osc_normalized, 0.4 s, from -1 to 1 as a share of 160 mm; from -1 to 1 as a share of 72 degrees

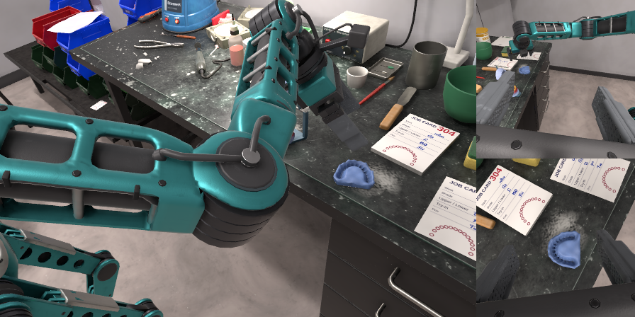R 583 -348 119, 33 -50 -80, -80 -60 4, 94. L 328 115 365, 16 -96 -25, -98 -12 -14, 94. Camera 135 -576 501, 47 57 -68, 70 -70 -10

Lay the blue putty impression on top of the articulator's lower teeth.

[-0.023, -0.066, -0.246, -0.045, -0.066, -0.115, -1.00, 0.000, 0.000, 0.000, 0.000, 0.000, 0.000, -1.00]
